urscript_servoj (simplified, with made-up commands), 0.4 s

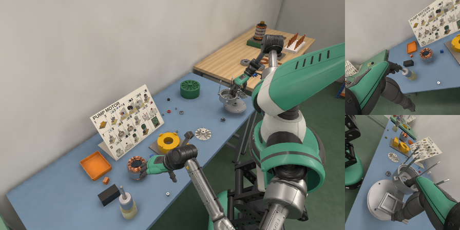R joints 1 122 -84 83 -147 -68 -146, 143 -629 138, 5 2 -100, 78 63 5, 79, tips 15 -2 125, 23 96 127, 6 89 126, -10 43 56, -22 42 51. L joints 75 72 -53 123 72 -81 39, 465 241 330, 0 0 -100, -99 16 0, 96, tips 15 12 123, 21 -106 124, 4 -106 125, -13 -107 122, -28 -104 102. Torso joints 295. Base. Camera 294 687 1056, 18 -72 -66, -98 -22 -3
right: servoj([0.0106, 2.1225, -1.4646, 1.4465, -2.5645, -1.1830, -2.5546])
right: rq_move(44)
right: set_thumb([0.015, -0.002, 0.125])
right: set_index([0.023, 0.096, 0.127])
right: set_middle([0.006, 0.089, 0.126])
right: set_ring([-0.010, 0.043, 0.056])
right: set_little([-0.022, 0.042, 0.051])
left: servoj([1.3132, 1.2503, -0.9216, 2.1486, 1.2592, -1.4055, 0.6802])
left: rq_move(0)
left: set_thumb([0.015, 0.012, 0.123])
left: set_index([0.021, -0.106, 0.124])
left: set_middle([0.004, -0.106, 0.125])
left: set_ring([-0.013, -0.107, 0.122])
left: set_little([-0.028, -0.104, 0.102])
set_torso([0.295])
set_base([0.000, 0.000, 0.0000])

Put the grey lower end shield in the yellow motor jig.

right: servoj([0.0182, 2.1385, -1.4746, 1.4639, -2.5579, -1.1917, -2.5619])
right: rq_move(84)
right: set_thumb([0.018, 0.045, 0.120])
right: set_index([0.022, 0.079, 0.129])
right: set_middle([0.005, 0.065, 0.120])
right: set_ring([-0.010, 0.044, 0.056])
left: servoj([1.3070, 1.2672, -0.9183, 2.1511, 1.2682, -1.3917, 0.6725])
set_base([0.003, 0.016, -0.0717])
